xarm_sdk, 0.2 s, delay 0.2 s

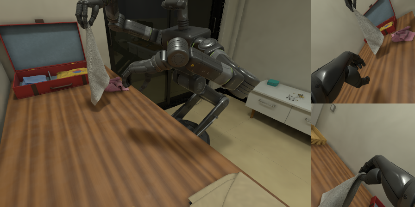R 624 11 392, 39 19 -90, 81 39 43, 0, tips 16 39 125, 22 54 126, 3 49 127, -13 47 121, -28 49 109. L 544 292 193, 21 -27 -94, -58 74 -34, 36, tips 15 -21 124, 21 -72 125, 4 -72 125, -12 -73 122, -27 -75 109. Base. Camera 810 853 471, -47 -73 -51, -84 54 0
right.set_servo_cartesian([624.3, 10.9, 392.1, 154.4, 0.1, 115.8])
right.set_gripper_position(0)
right.move_thumb(15.9, 39.1, 125.5)
right.move_index(21.7, 53.6, 125.9)
right.move_middle(3.0, 49.3, 126.6)
right.move_ring(-12.8, 47.4, 121.1)
right.move_little(-27.6, 48.7, 109.4)
left.set_servo_cartesian([544.0, 292.4, 192.6, -159.9, -0.1, -141.6])
left.set_gripper_position(321)
left.move_thumb(15.3, -21.0, 124.5)
left.move_index(21.1, -72.1, 124.8)
left.move_middle(3.7, -72.4, 125.0)
left.move_ring(-12.3, -73.0, 121.6)
left.move_little(-27.4, -74.7, 109.0)
base.move(0.0, 0.0, 0.0)

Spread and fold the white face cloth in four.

right.set_servo_cartesian([624.2, 10.9, 392.3, 154.4, 0.1, 115.8])
right.move_thumb(16.9, 56.8, 118.9)
right.move_index(20.5, 44.8, 122.7)
right.move_middle(4.1, 43.4, 123.5)
right.move_ring(-12.7, 47.3, 121.2)
left.set_servo_cartesian([543.9, 292.4, 192.7, -159.9, 0.0, -141.6])
left.set_gripper_position(320)
left.move_thumb(15.2, -21.1, 124.5)
left.move_index(21.1, -72.5, 124.8)
left.move_middle(3.6, -72.5, 125.0)
left.move_ring(-12.3, -73.1, 121.6)
left.move_little(-27.3, -74.7, 109.3)
base.move(0.1, 0.0, 0.0)
